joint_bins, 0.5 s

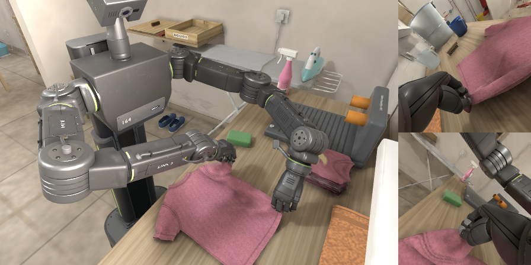R joints 96 24 -105 108 104 -28 -17, 410 101 81, -1 21 -98, -3 98 21, 0, tips 13 41 101, 18 46 105, 3 47 104, -11 43 103, -23 45 92. L joints 83 25 -84 58 109 -68 -53, 627 97 62, -1 7 -100, -17 98 7, 0, tips 14 -37 103, 18 -48 106, 3 -44 105, -11 -40 102, -23 -41 92. Torso joints 705. Base. Camera 769 -354 647, -56 55 -62, 70 71 0

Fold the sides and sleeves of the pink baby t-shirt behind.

126 123 126 125 125 130 130 1 128 128 128 128 128 128 128 128 128 128 128 128 128 128 128 127 129 128 129 128 128 128 0 128 128 128 128 128 128 128 128 128 128 128 128 128 128 128 128 128 128 128
